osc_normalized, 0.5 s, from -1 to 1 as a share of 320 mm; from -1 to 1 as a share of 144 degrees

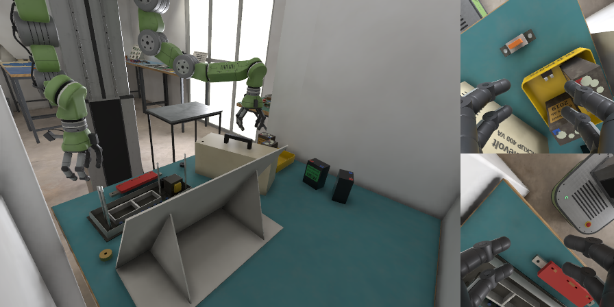R 330 -217 92, -1 0 -100, -75 66 0, 60, tips 18 -37 138, 18 38 138, -18 38 139, -18 -38 139. L 469 436 150, 1 0 -100, 52 86 1, 64, tips 18 40 146, 18 -40 146, -18 -40 147, -18 40 147. Base. Camera 1060 -357 494, -59 67 -45, 72 69 7

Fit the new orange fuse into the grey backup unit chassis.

[0.000, -0.001, 0.000, 0.000, 0.000, 0.000, 0.06, 0.000, 0.000, 0.000, 0.000, 0.000, 0.000, 0.000, 0.000, 0.000, 0.000, 0.000, 0.000, -0.158, -0.013, -0.202, 0.003, 0.000, 0.179, -0.02, 0.000, 0.000, 0.000, 0.000, 0.000, 0.000, 0.000, 0.000, 0.000, 0.000, 0.000, 0.000, 0.000, 0.000, 0.000]
